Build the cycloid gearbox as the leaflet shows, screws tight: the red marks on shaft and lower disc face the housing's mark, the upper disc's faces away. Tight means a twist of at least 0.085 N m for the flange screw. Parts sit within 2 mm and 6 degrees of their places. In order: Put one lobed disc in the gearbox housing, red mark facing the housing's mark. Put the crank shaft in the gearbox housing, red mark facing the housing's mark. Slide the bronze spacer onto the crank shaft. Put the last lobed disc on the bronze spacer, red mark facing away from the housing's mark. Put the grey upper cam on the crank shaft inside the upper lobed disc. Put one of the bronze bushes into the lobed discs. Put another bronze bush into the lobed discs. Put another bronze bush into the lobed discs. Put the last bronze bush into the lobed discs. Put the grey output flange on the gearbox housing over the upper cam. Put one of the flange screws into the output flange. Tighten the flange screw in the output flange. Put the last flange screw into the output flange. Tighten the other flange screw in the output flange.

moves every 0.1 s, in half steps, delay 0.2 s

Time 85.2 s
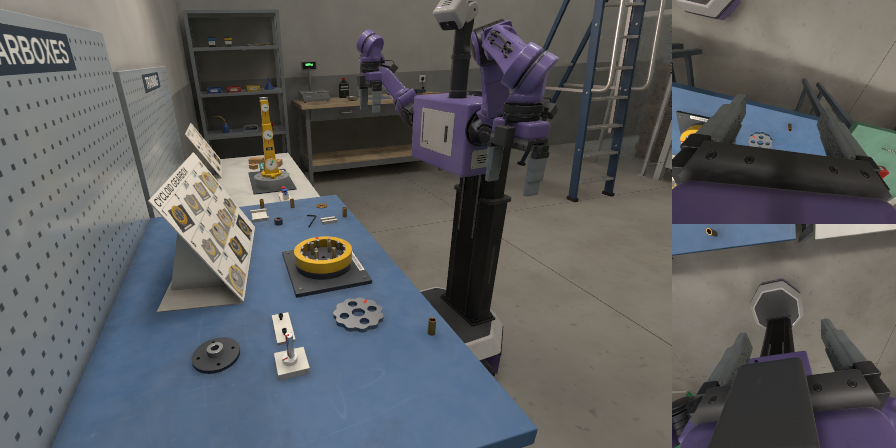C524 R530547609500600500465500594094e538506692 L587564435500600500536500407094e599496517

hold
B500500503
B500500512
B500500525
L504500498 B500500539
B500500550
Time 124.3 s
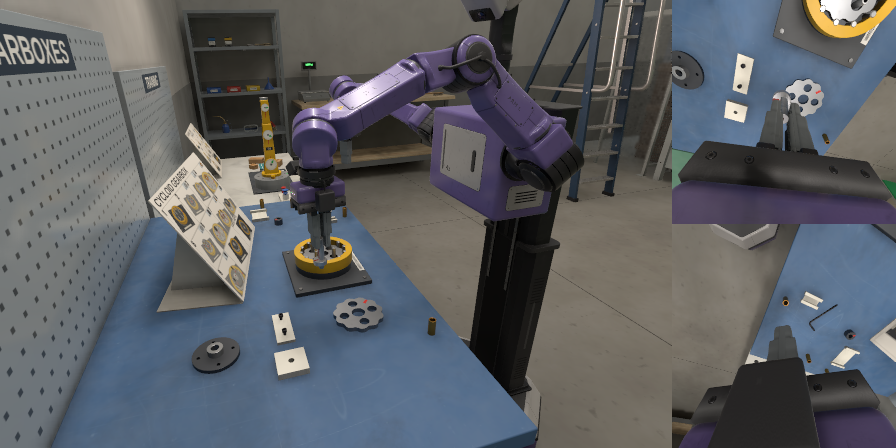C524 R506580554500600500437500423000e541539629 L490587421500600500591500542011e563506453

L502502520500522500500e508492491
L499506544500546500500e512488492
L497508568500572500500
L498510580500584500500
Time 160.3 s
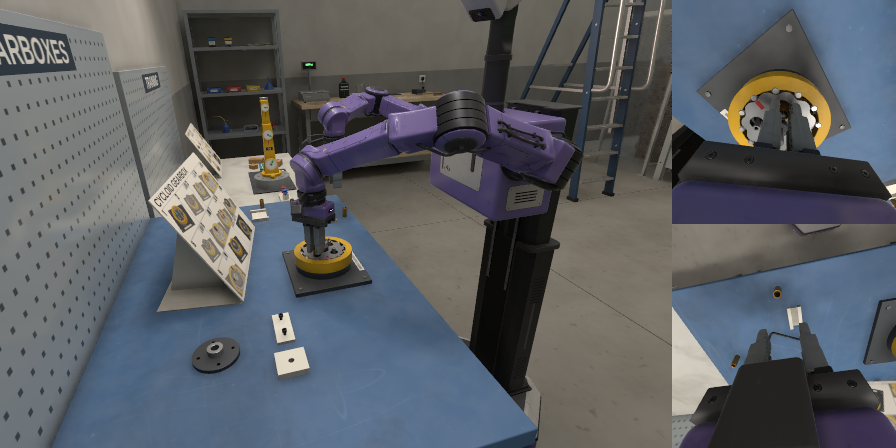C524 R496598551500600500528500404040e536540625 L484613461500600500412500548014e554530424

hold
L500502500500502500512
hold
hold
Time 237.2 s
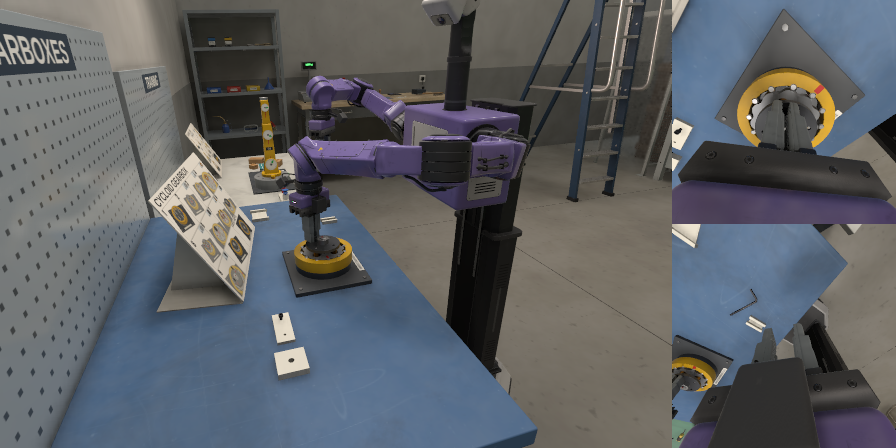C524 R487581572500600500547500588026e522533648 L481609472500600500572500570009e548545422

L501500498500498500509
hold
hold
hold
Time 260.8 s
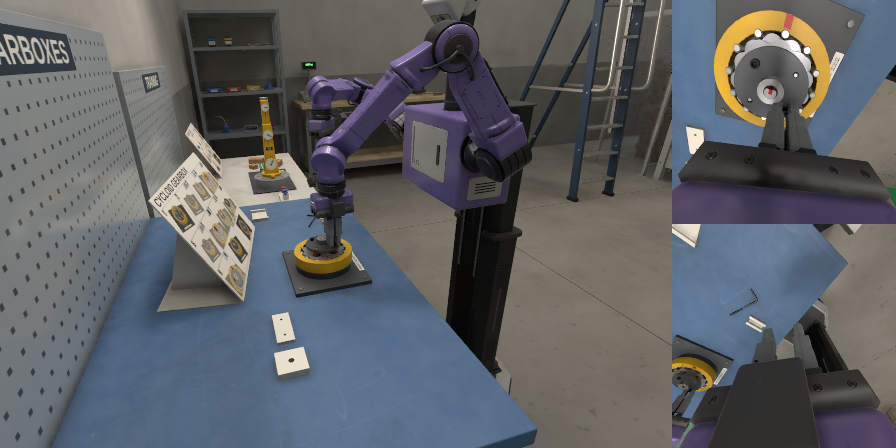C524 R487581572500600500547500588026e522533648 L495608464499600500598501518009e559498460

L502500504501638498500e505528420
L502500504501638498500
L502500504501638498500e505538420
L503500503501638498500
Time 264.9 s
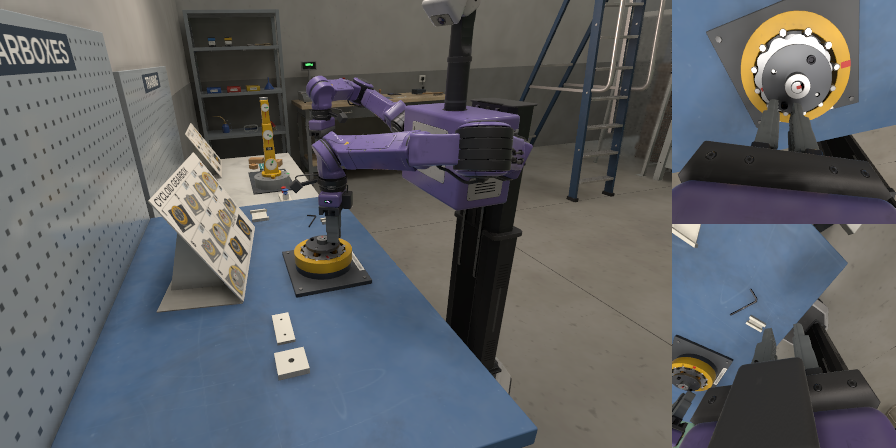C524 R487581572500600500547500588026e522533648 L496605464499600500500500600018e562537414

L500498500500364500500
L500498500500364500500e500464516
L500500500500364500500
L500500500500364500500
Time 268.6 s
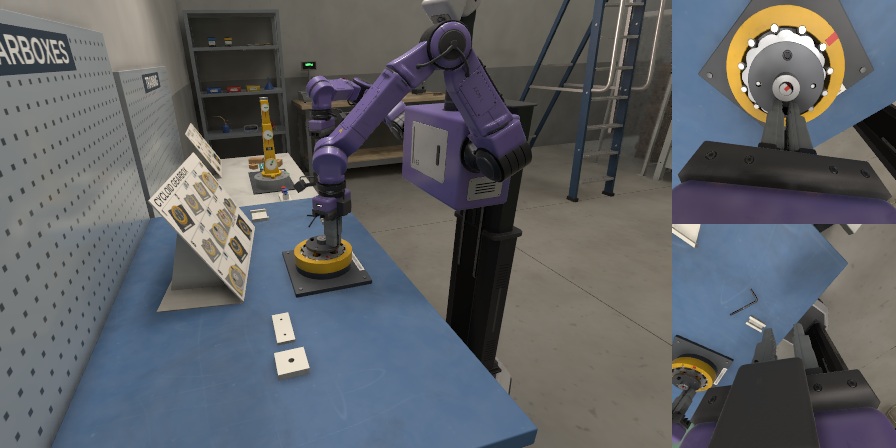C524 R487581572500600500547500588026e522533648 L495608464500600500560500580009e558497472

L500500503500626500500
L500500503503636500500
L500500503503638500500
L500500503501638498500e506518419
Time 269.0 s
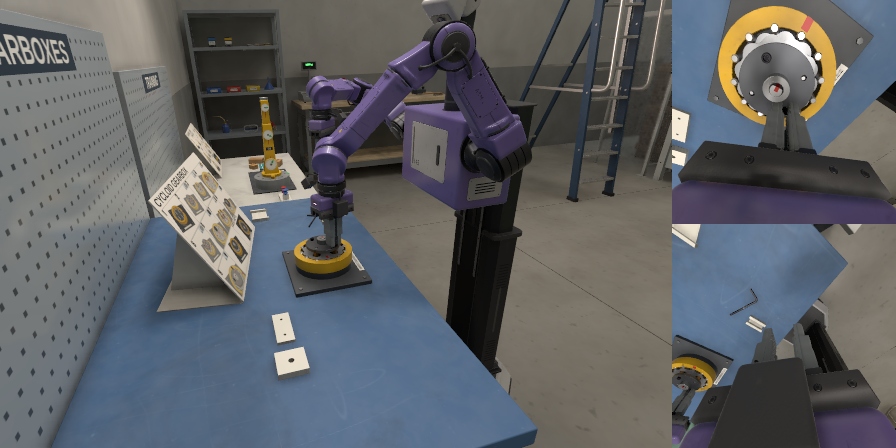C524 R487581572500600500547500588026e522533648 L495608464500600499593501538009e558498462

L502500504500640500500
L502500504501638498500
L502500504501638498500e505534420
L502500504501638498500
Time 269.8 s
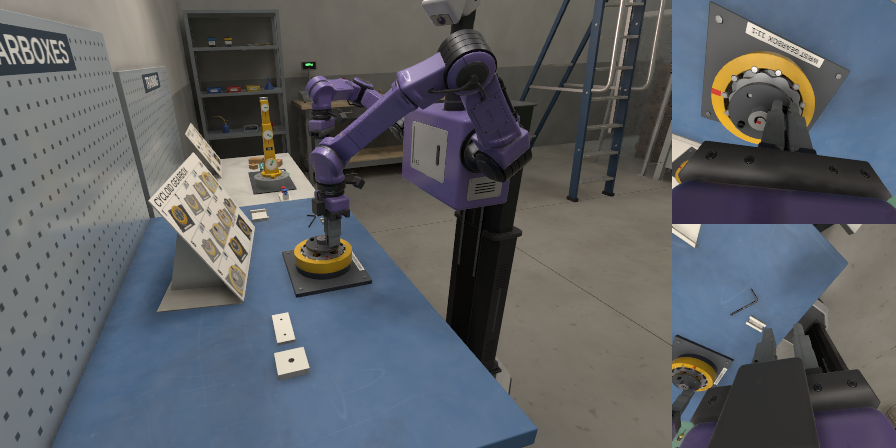C524 R487581572500600500547500588026e523533648 L495608464500600500529500404008e560507437

L504500501500638500500e502552444
L504500501498642499500
L503500500498638499500
L503500500500638500500e501552459
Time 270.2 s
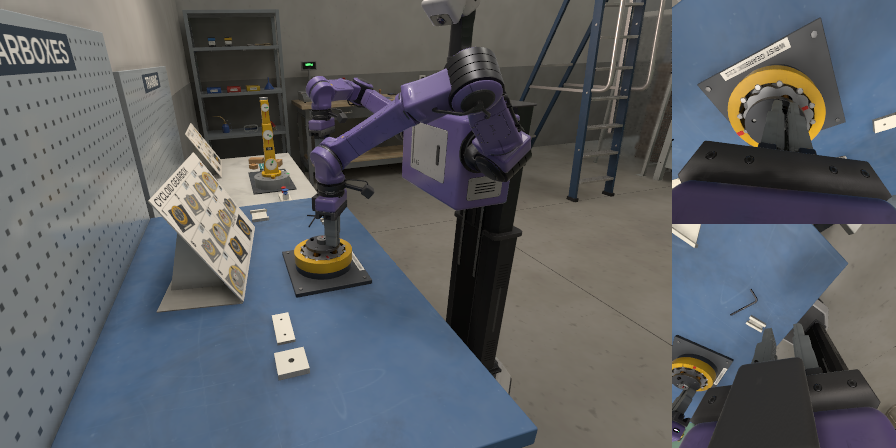C524 R487581572500600500547500588026e523533648 L495608464499600500447500415008e561516427

L503500500500638500500
L501500498500638500500
L500500500498638499500e499546473
L502500501498638499500
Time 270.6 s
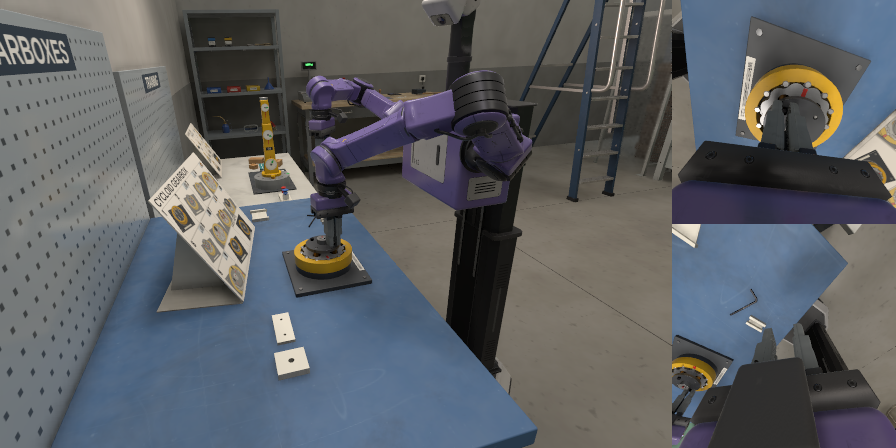C524 R487581572500600500547500588026e522533648 L495608464499600500402499482009e561524421

L502500501500636500500
L502500501500638500500e502542479
L502500501500638500500
L502500501500636500500
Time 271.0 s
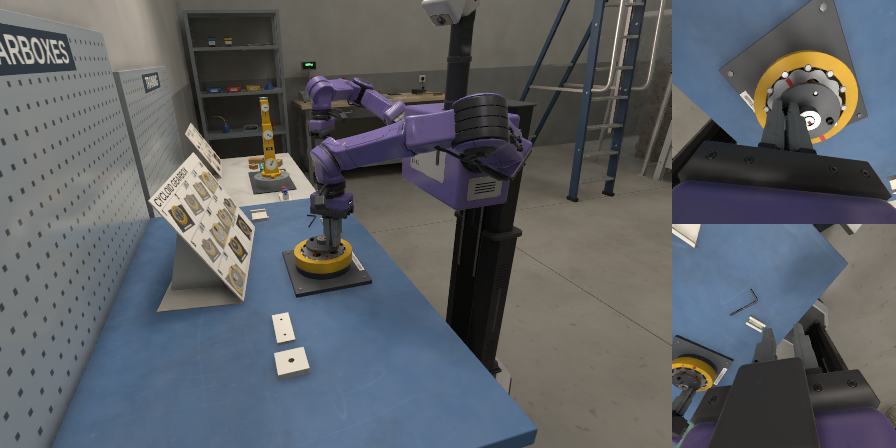C524 R487581572500600500547500588026e522533648 L495608464500600500421500561009e561531417

L502500501501636498500e500540484
L502500501500638500500
L502500501500640500500
L503500500500628500500e499534492
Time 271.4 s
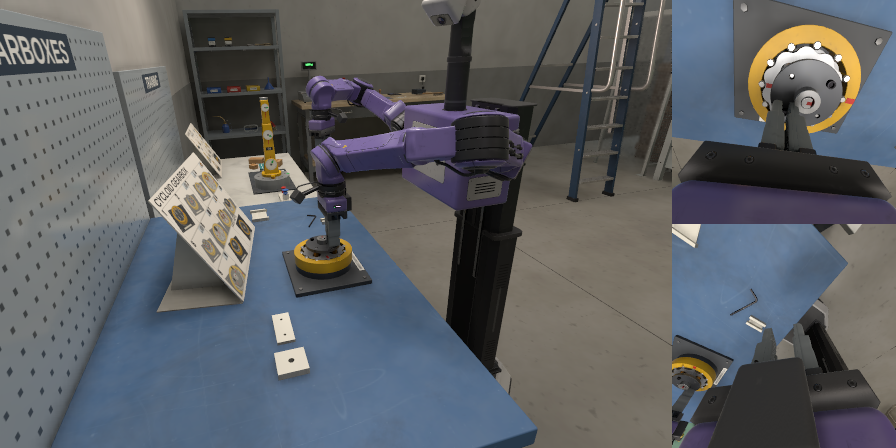C524 R487581572500600500547500588026e522533648 L495608464500600500493500600008e561538414

L503500500500590500500
hold
hold
hold
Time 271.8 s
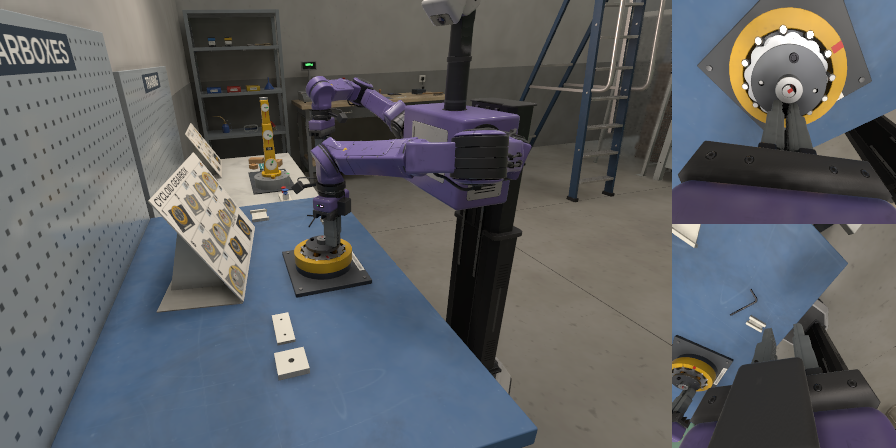C524 R487581572500600500547500588026e523533648 L495608464500600500558500581009e561543413

hold
L503500500500500500510
L503500500500500500509
hold
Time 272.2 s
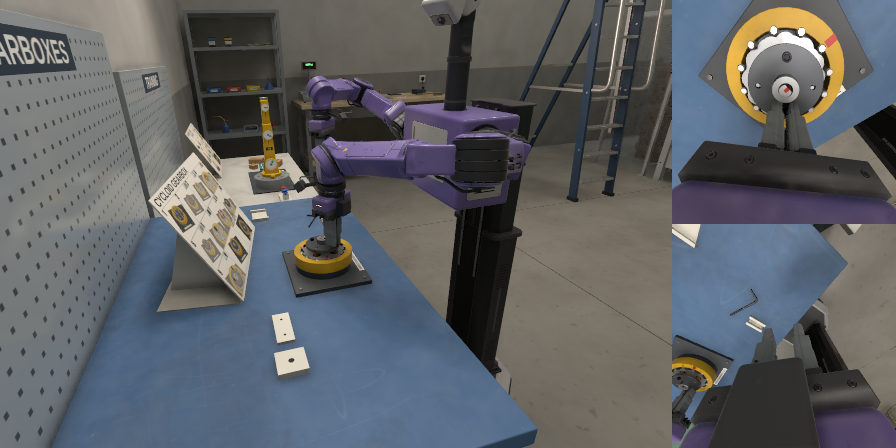C524 R487581572500600500547500588026e522533648 L495608464499600500560500580009e561543413

hold
L500496500
L500486500
L500480500500474500500
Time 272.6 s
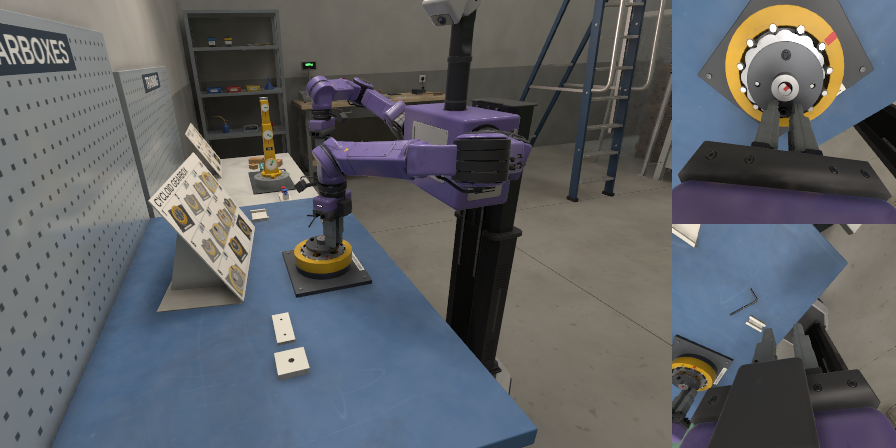C524 R487581572500600500547500588026e522533648 L495608464499600500560500580018e561543413

L501480498501430498500
L504488498501390498500e504468508
L503494497501368498500e504468508
L501498498500364500500
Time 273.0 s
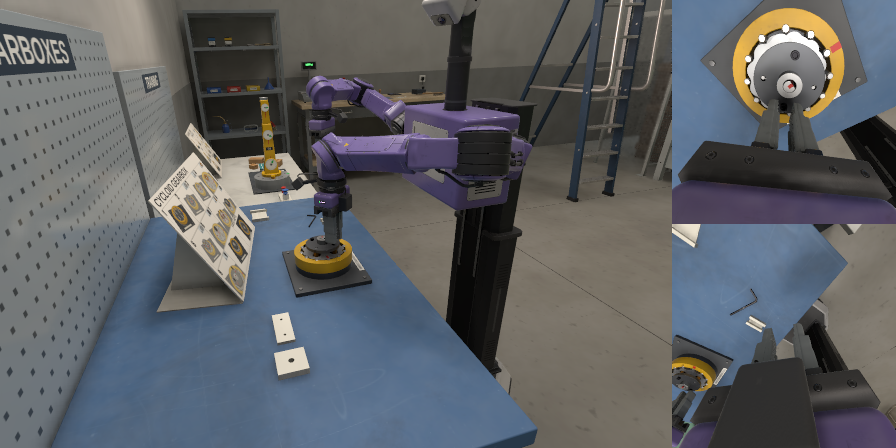C524 R487581572500600500547500588026e522533648 L496605464500600500531500595018e562539413

L500500500500364500500
L502500501500364500500e500462516
L500500500500364500500
L500498500500364500500
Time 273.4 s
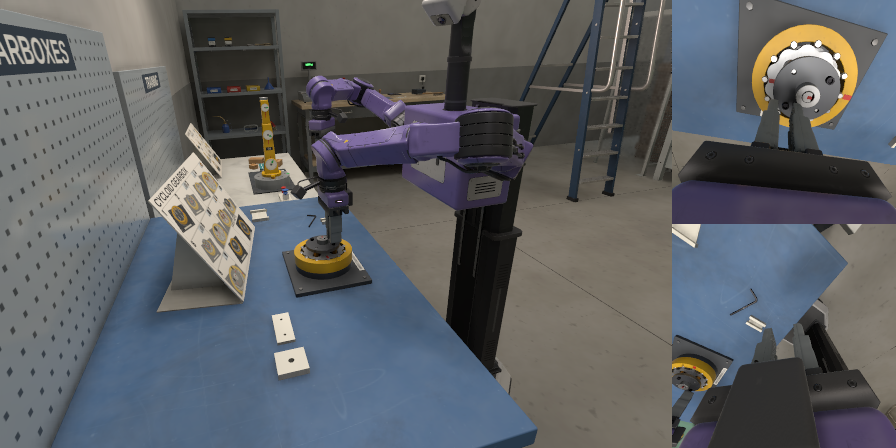C524 R487581572500600500547500588026e522533648 L496605464500600500450499587018e562532416

L500500500500364500500e500460521
L500498500501364498500
L500500500501364498500
L500498500501364498500e500456528
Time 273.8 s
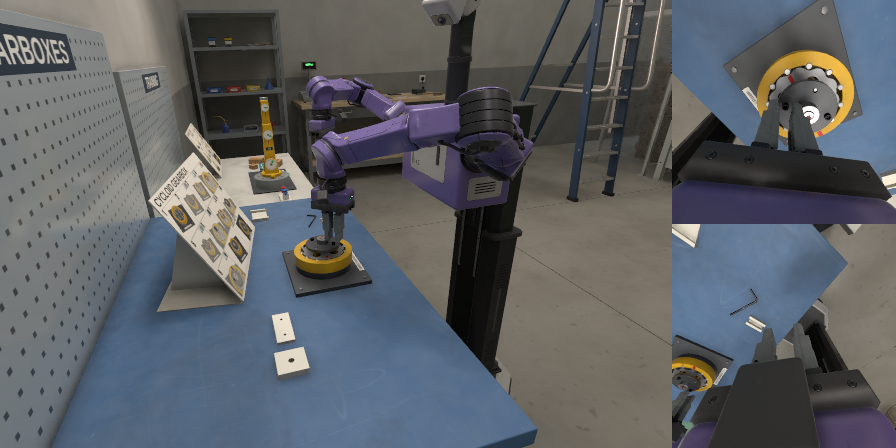C524 R487581572500600500547500588026e522533648 L496605464500600500402499521018e562525419

L500500500500364500500
L500500500500364500500e500456534
L500500500500364500500
L500498500501364498500e499454544
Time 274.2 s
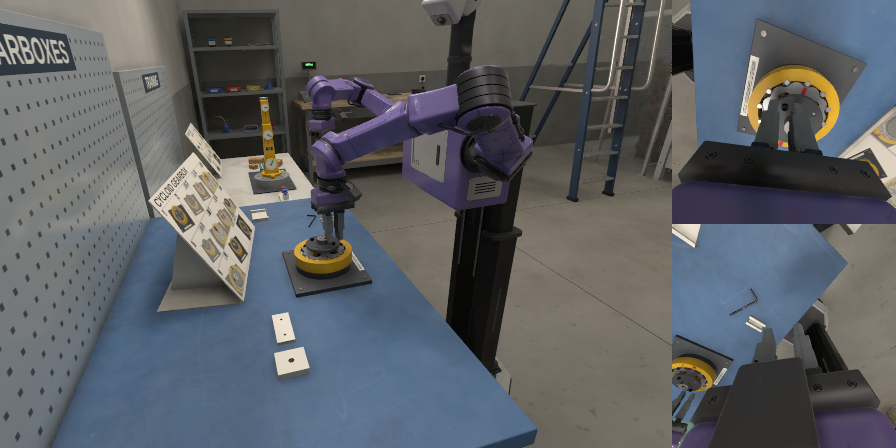C524 R487581572500600500547500588026e522533648 L496605464500600500419500441018e562517425

L500498500500364500500
L500498500500364500500e497456553
L502500501500364500500
L502500501501364498500
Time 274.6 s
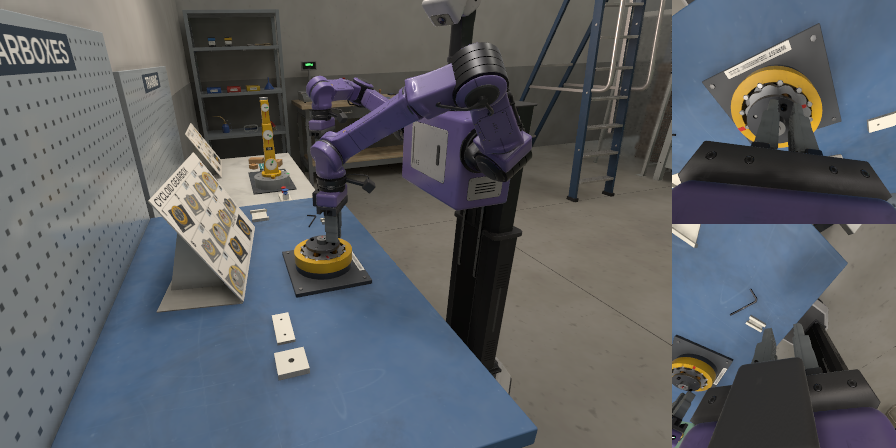C524 R487581572500600500547500588026e522533648 L496605464500600500490500401018e562509434

L500500500501364498500e497460566
L498498499500364500500
L500500500500364500500e497470568
L500500500500364500500
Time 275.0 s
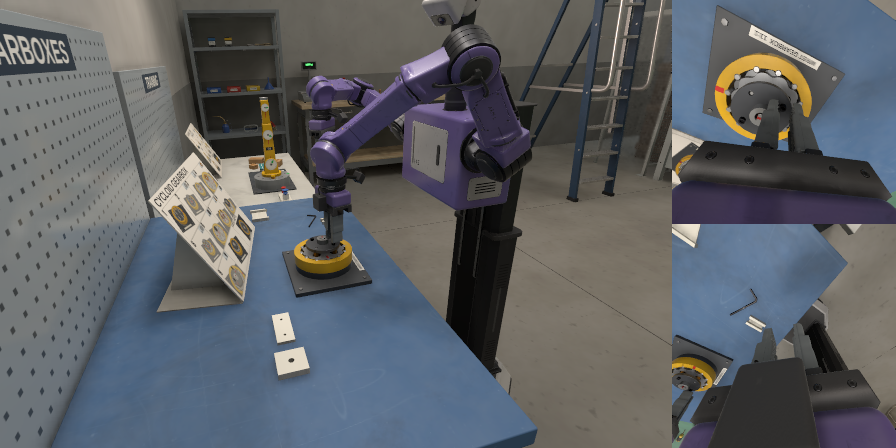C524 R487581572500600500547500588026e522533648 L496605464500600500567500426018e561502445

L502500501500364500500
L500498500500364500500e495480574
L500498500500364500500
L500502500500364500500
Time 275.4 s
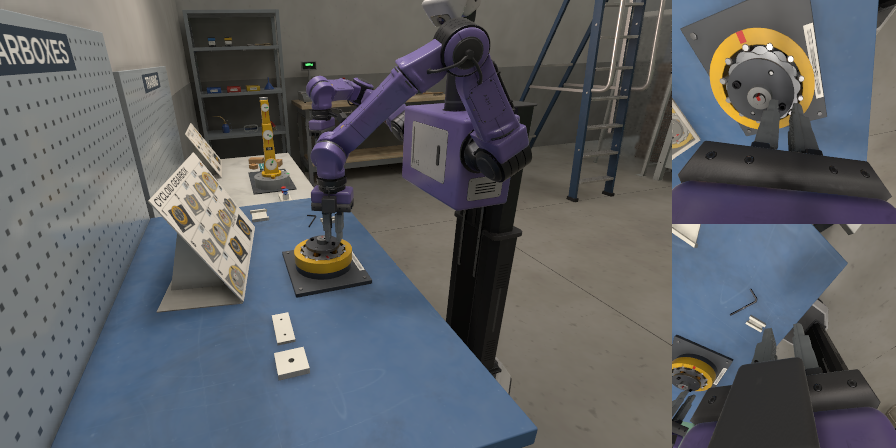C524 R487581572500600500547500588026e522533648 L496605464500600500600500501018e561497459

L500506500500366500500
L500512500500390500500e488502555
L499520502500434500500e487508528
L499520502
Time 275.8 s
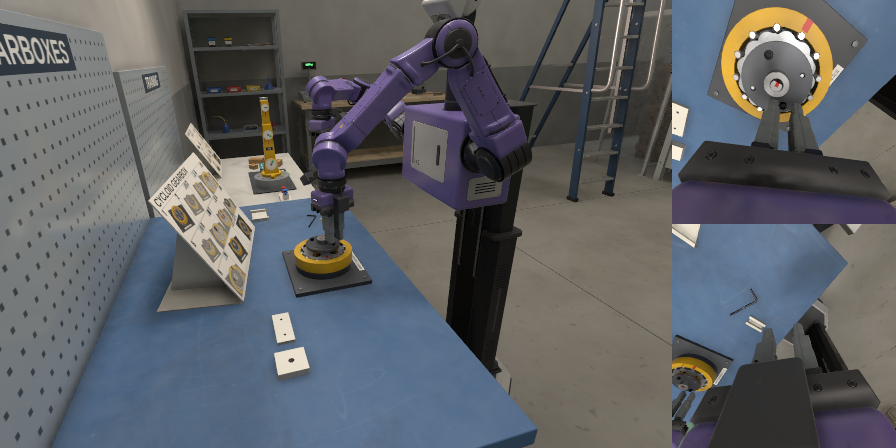C524 R487581572500600500547500588026e522533648 L496606464500600500569500573018e559496472

hold
hold
L500500500
hold
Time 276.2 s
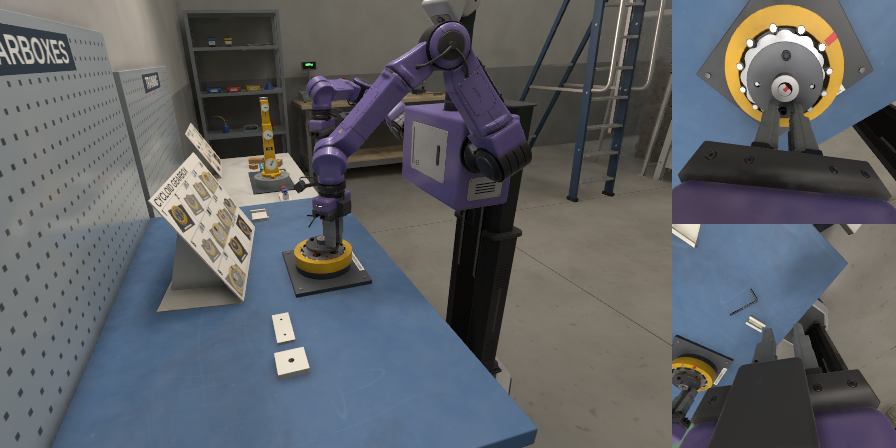C524 R487581572500600500547500588026e522533648 L495608464500600500560500580018e557497472

hold
L501500498500500500483
hold
L502500501
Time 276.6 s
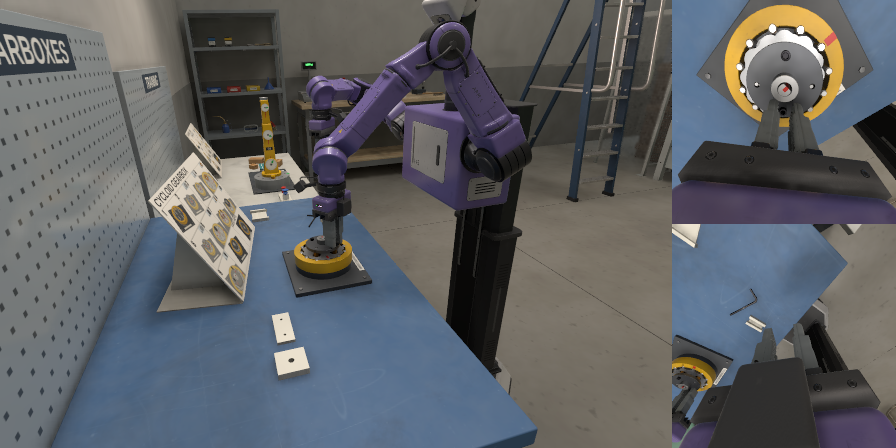C524 R487581572500600500547500588026e522533648 L495608464500600500560500580009e557497472

hold
L502500501500526500500
L502500501500570500500
L502500501500610500500
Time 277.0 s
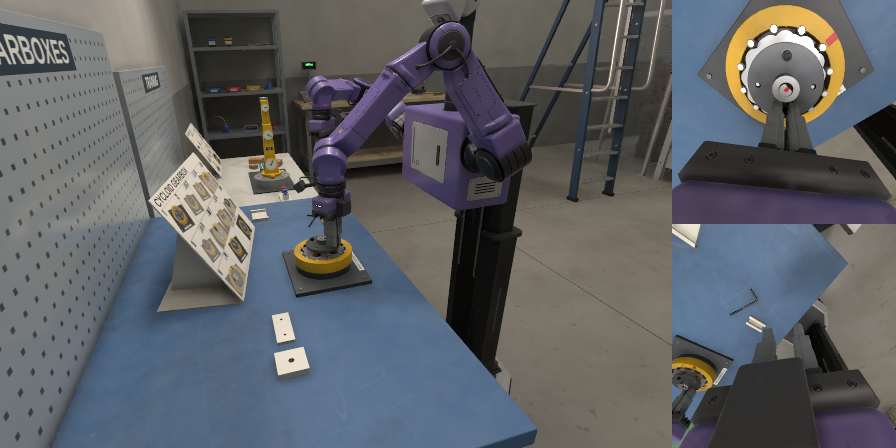C524 R487581572500600500547500588026e522533648 L495608464500600500562500578009e557497472

L502500501500632500500e507504427
L502500501500636500500
L502500501501638498500
L500500503501638498500
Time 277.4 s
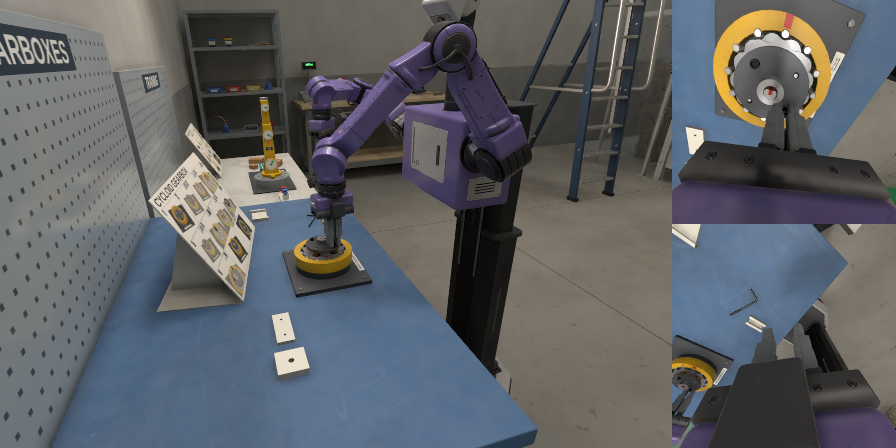C524 R487581572500600500547500588026e522533648 L495609464500600499598501518009e558498462

L502500504501640498500e506526419
L502500504501638498500
L502500504501638498500
L503500503501636498500e505538423
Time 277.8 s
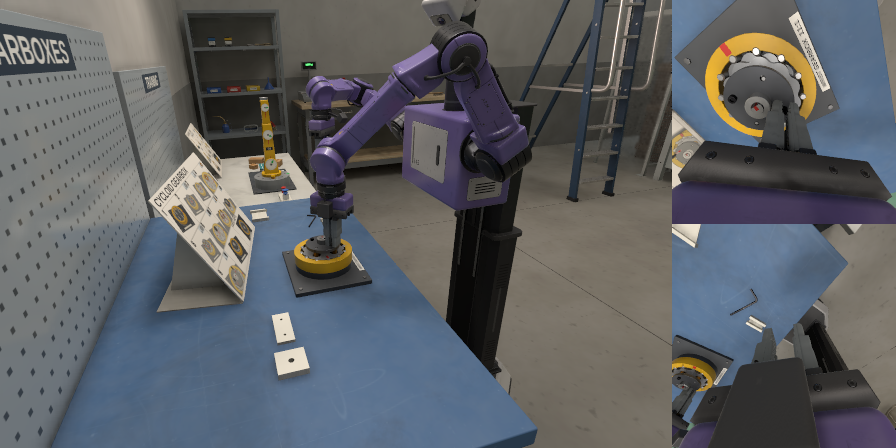C524 R487581572500600500547500588026e522534648 L495609464500600499579500438009e559501449

L503500503501636498500
L503500503501638498500
L503500503501642498500e504550433
L504500501501640498500
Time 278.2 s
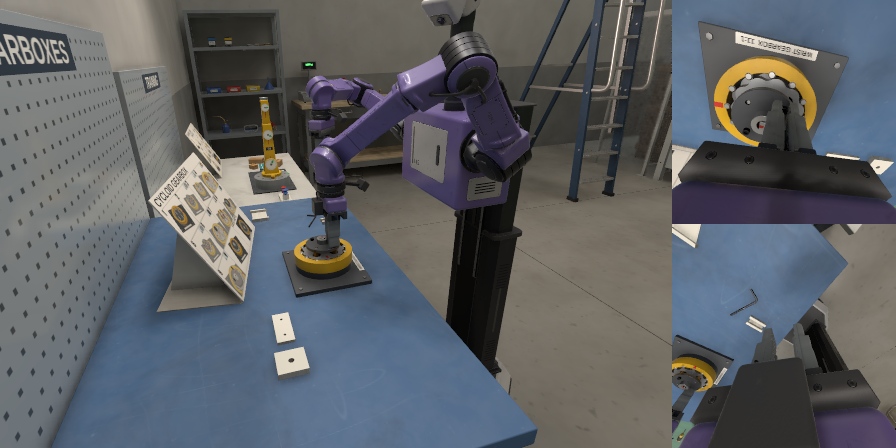C524 R487581572500600500547500588026e523533648 L495609464499600500508500400008e560508437

L504500501498644499500
L503500500500638500500e503550450
L503500500500638500500
L503500500500636500500e502552457
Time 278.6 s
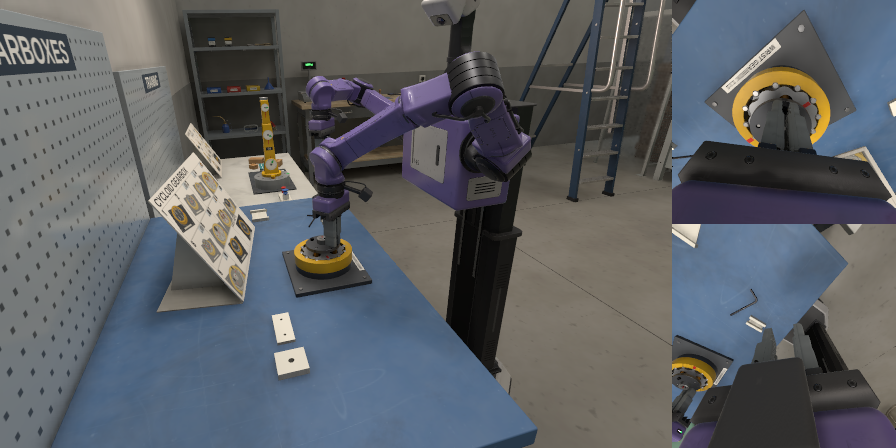C524 R487581572500600500547500588026e523533648 L495609464500600500430500428009e561516427

L501500498500636500500
L501500498500638500500
L502500501500638500500e501546474
L502500501500638500500
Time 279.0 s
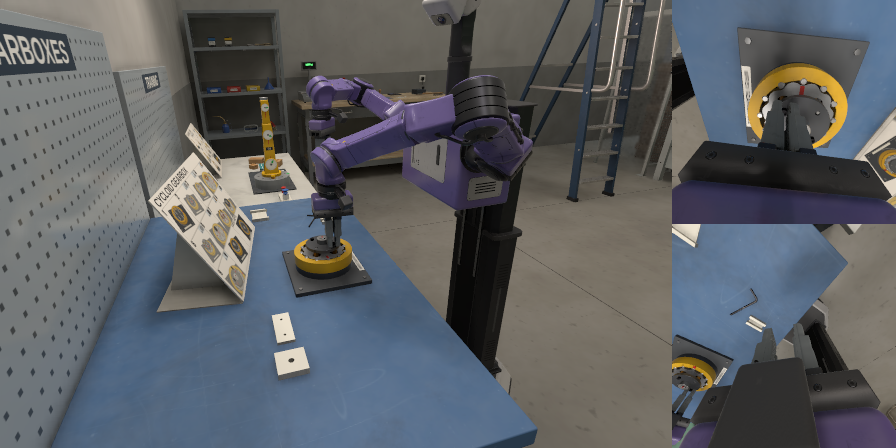C524 R487581572500600500547500588026e522533648 L495609464500600500400500503009e561525420

L502500501500636500500
L502500501500636500500e498542480
L502500501500636500500
L502500501500636500500
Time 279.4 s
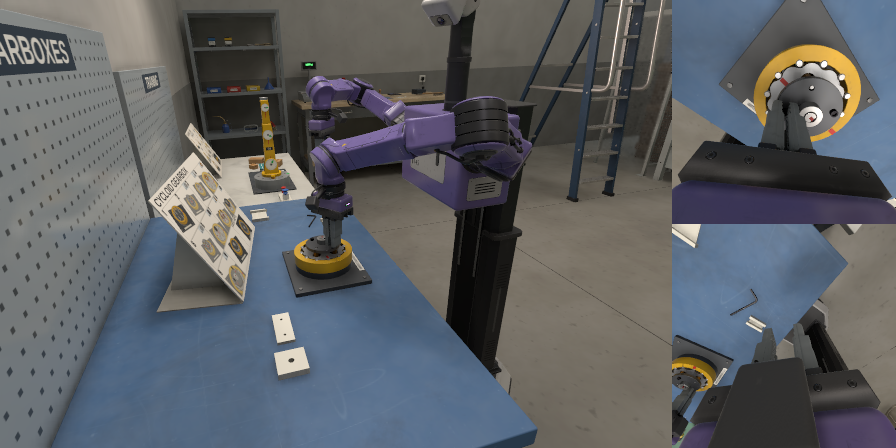C524 R487581572500600500547500588026e522533648 L495609464500600500436500577009e561532417

L502500501500636500500e502538486
L502500501500638500500
L503500500500638500500
L503500500500612500500
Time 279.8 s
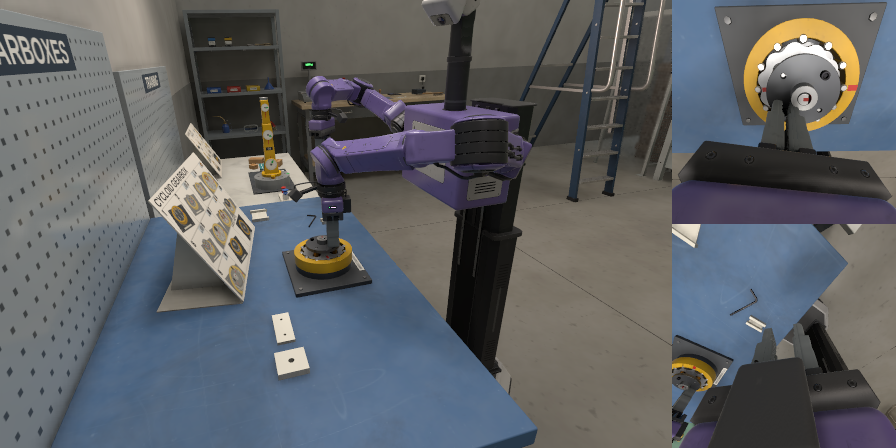C524 R487581572500600500547500588026e523534648 L495609464500600500514500599008e561539414

L503500500500568500500
hold
hold
hold
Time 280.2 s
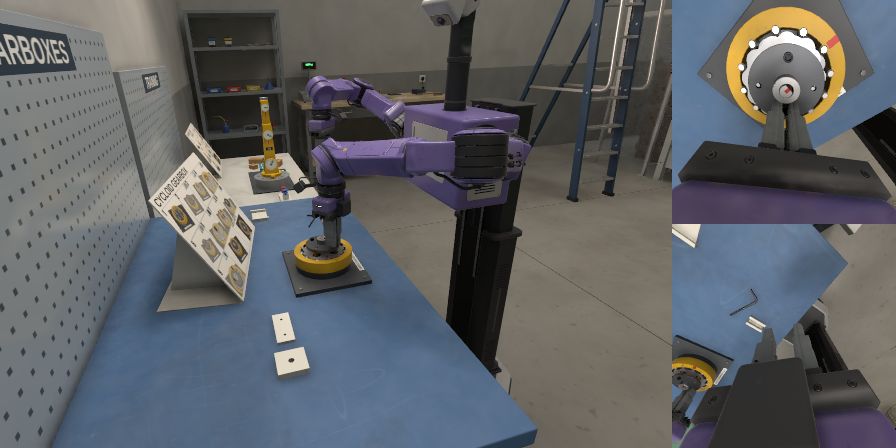C524 R487581572500600500547500588026e523533648 L495609464500600500561500580009e561542413

L503500500500498500510
L503500500500498500509
hold
hold
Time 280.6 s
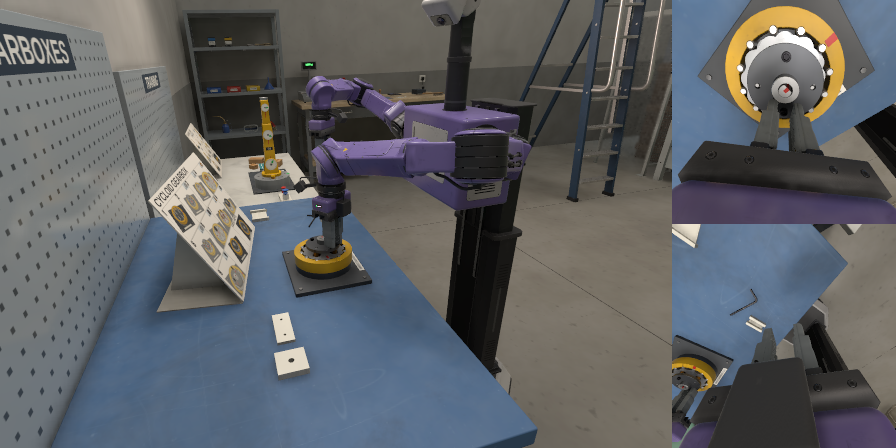C524 R487581572500600500547500588026e522533648 L495609464500600500561500580018e561542413

L498498499
L500490500e501502498
L500480500500492500500e500500500
L503478500501454498500
L503484497501410498500
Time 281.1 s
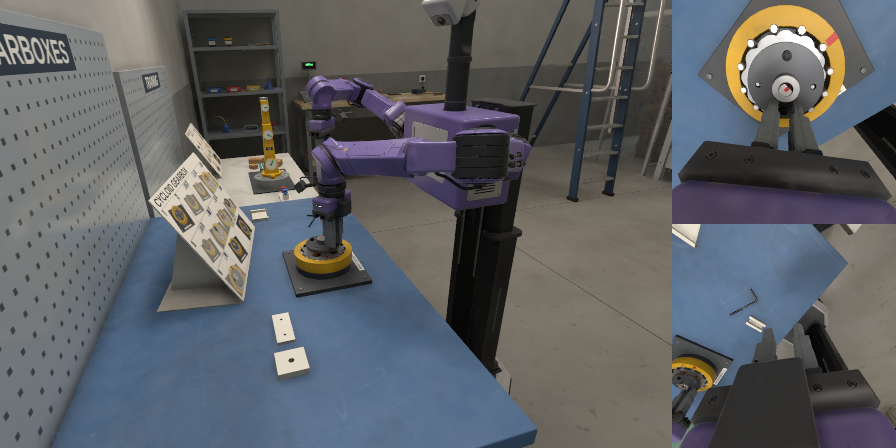C524 R487581572500600500547500588026e522533648 L495608464500600500560500580018e561542413

L504492498500376500500
L501496498500366500500e504462511
L502498501500364500500
L500498500500364500500e501464514
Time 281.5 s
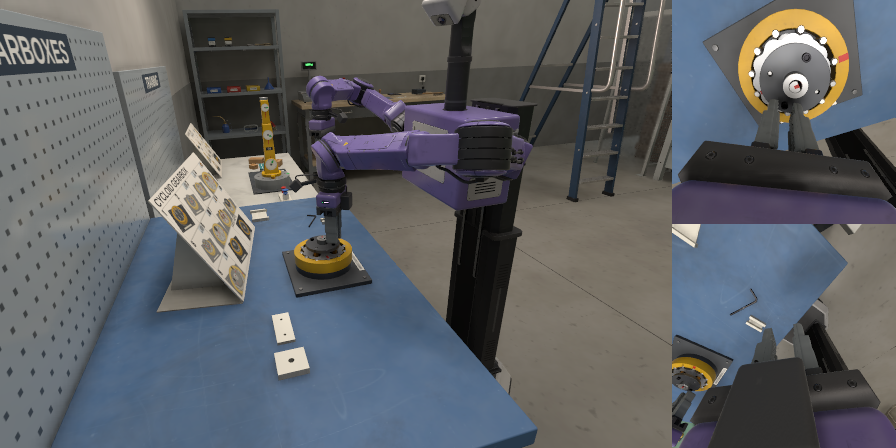C524 R487581572500600500547500588026e522533648 L496605464500600500510500599018e562536414

L500498500500364500500
L500500500500364500500e501462517
L500500500500364500500
L500500500500362500500e499460523
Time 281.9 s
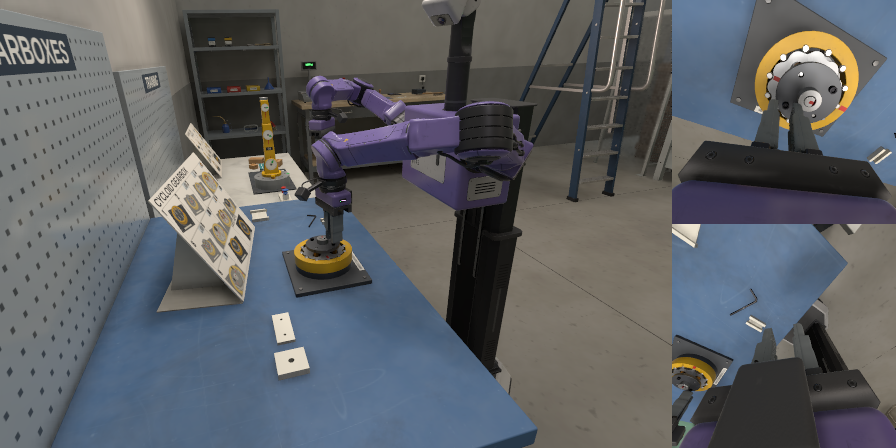C524 R487581572500600500547500588026e522533648 L496605464500600500433500574018e562529417

L500498500500362500500
L500500500501364498500
L500500500501364498500e500456531
L500500500500364500500
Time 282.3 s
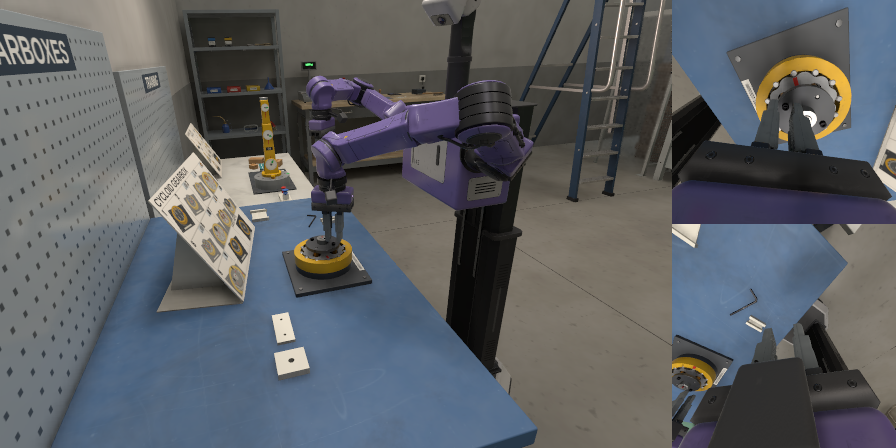C524 R487581572500600500547500588026e522533648 L496605464500600500400500499018e562521422

L500498500500364500500e500456537
L500498500500364500500
L500498500500364500500
L500500500500364500500e499454554
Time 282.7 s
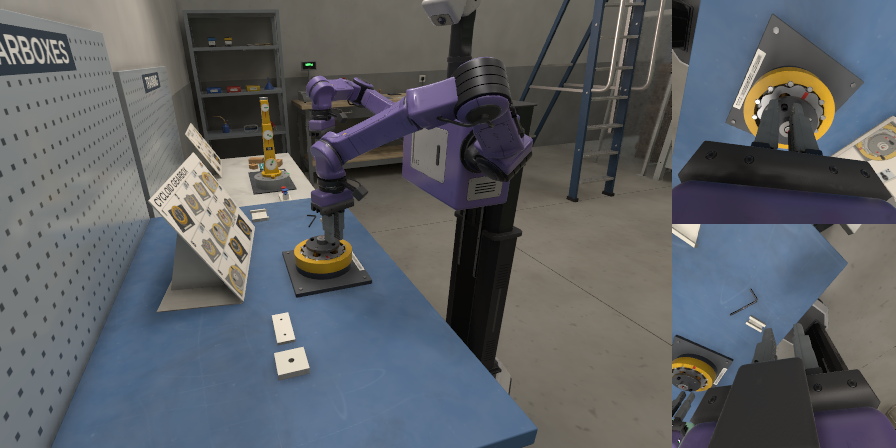C524 R487581572500600500547500588026e522533648 L496605464500600500433500425018e562513428

L500500500500364500500
L502500501500364500500
L500498500500364500500e497460563
L500500500500364500500
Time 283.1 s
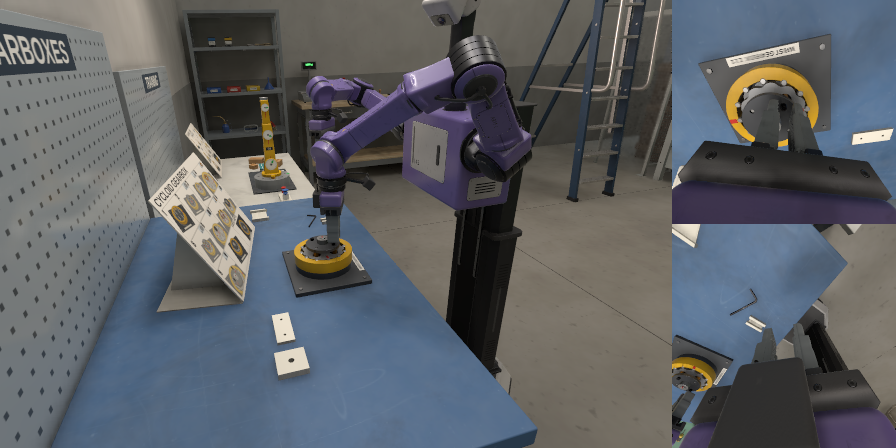C524 R487581572500600500547500588026e522533648 L496605464500600500511500401018e562505439

L500500500502364501500
L500500500502364501500
L500498500502366501500e498478571
L500498500500366500500
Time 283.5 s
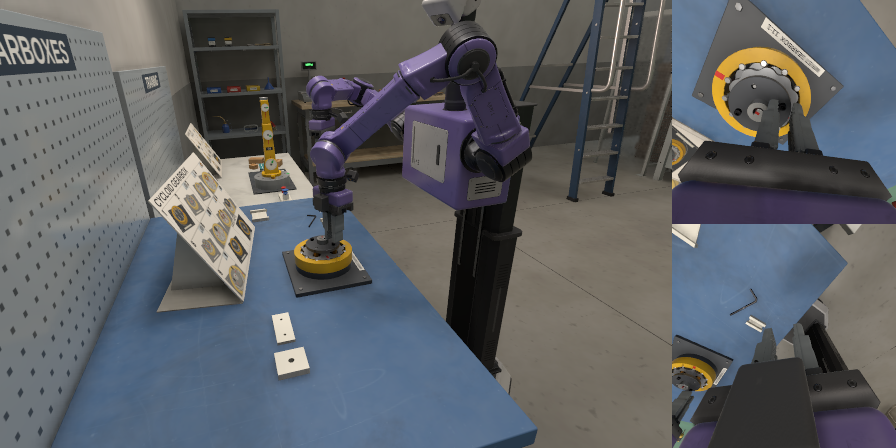C524 R487581572500600500547500588026e522533648 L496605464500600500581500442018e561499452

L500500500500364500500
L500502500500364500500e492490572
L500504500500364500500
L500508500500372500500
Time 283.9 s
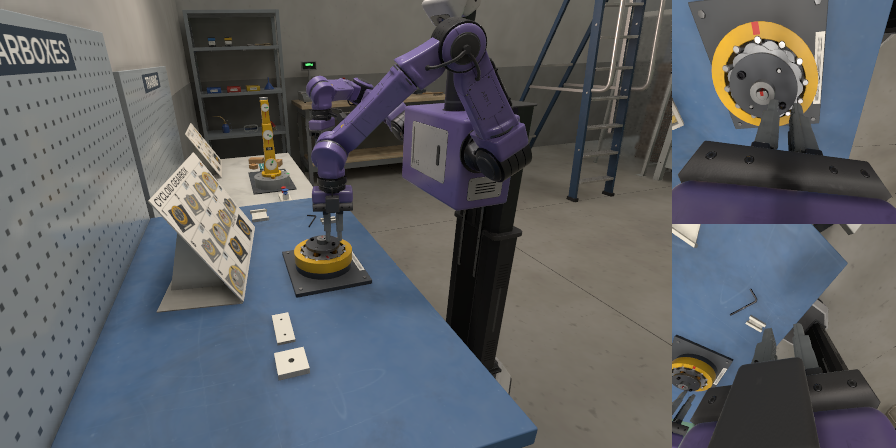C524 R487581572500600500547500588026e522533648 L496605464500600500598500522018e560496465

L500516500500412500500
L499522502500456500500
L499518502
L500510500
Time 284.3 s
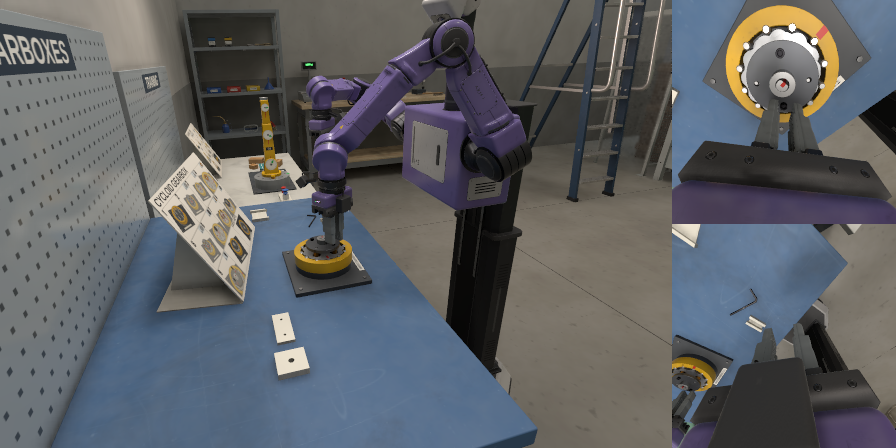C524 R487581572500600500547500588026e522533648 L495607464500600500562500579018e558497474

hold
hold
hold
L500500500500500500483
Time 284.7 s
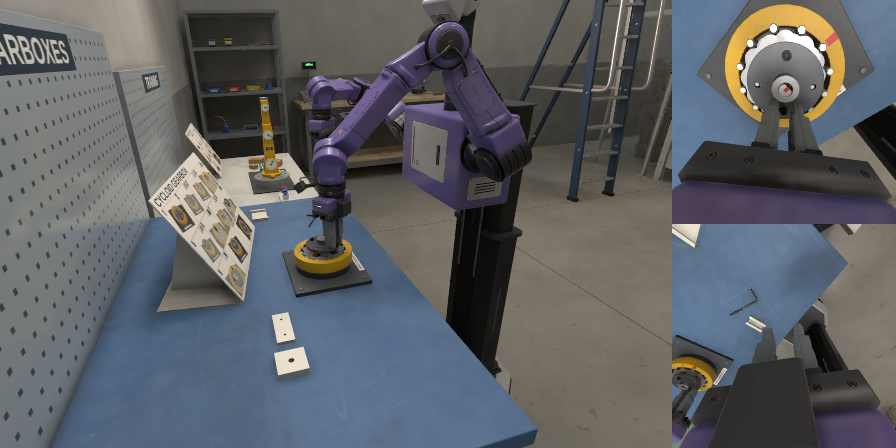C524 R487581572500600500547500588026e522533648 L495609464500600500560500580018e557497474

hold
hold
hold
L502500501500508500500
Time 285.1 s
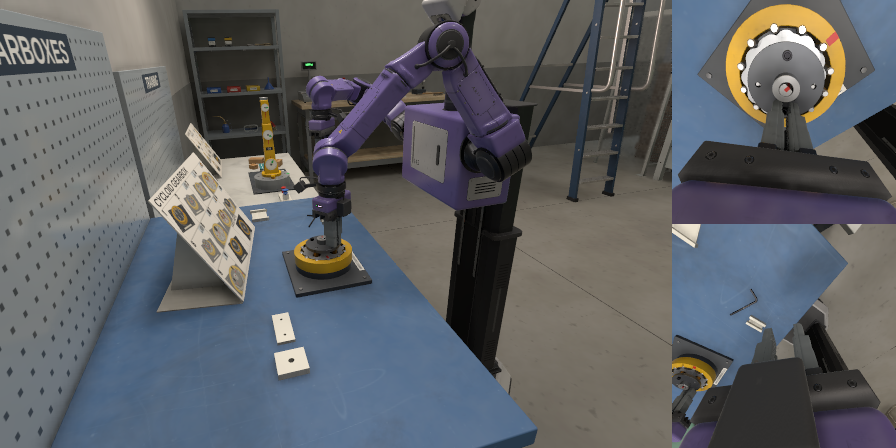C524 R487581572500600500547500588026e522533648 L495609464500600500560500580009e557497474

L502500501500548500500
L500500503500592500500
L500500503501624498500e505502429
L500500503501634498500
L500500503503638500500
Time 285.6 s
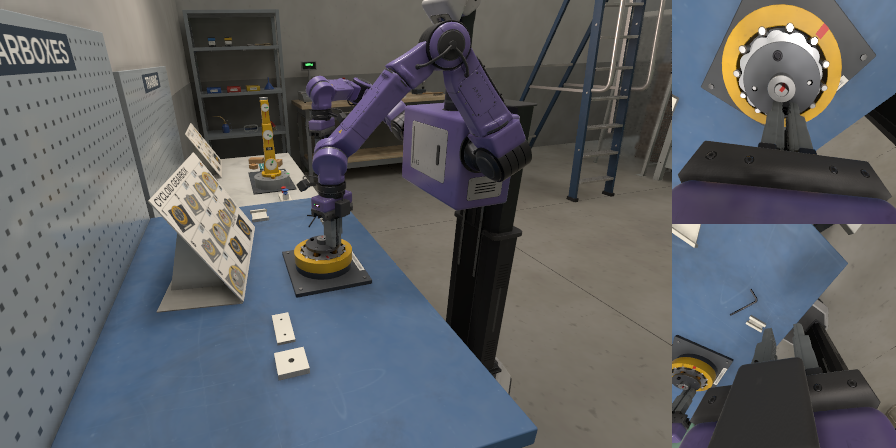C524 R487581572500600500547500588026e522533648 L495609464500600499583501556009e558497468

L500500503503638500500
L502500504501640498500e506520419
L502500504501638498500
L502502504501638498500
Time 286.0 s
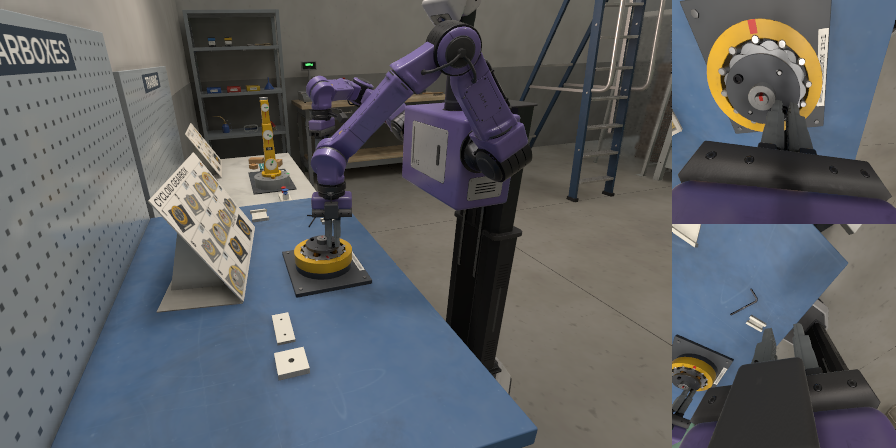C524 R487581572500600500547500588026e522533648 L495609464500600500597500477009e559499455

L502502504501638498500e505536423
L503504503501638498500
L503504503501638498500
L503504503501640498500e504548430
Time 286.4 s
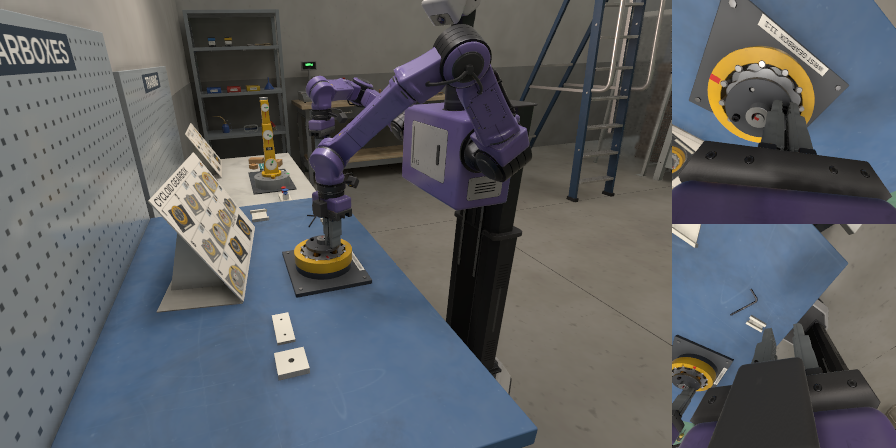C524 R487581572500600500547500588026e523533648 L495609464500600499548499412008e559505442

L504506501500642500500
L504506501501638498500
L504506501498642499500e501552446
L503506500498638499500
